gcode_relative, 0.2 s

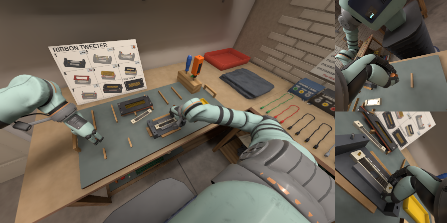R 393 -283 40, 0 -9 -100, 100 -4 0, 35, tips 13 15 104, 18 63 106, 4 62 105. L 404 69 127, 0 0 -100, 79 61 0, 8, tips 13 -29 104, 18 -50 105, 4 -49 105. Base. Camera 132 -44 516, 52 -37 -77, -51 -86 7

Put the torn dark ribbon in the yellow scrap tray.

T1 G91 G1 X0.0 Y0.0 Z0.0 A0.0 B0.0 C0.0 S26.3
T1 M100 (thumb) 0.0 1.1 0.0
T1 M100 (index) -0.1 -2.5 0.1
T1 M100 (middle) 0.0 -2.6 0.0
T2 G91 G1 X0.0 Y0.0 Z0.0 A0.0 B0.0 C0.0 S0.2
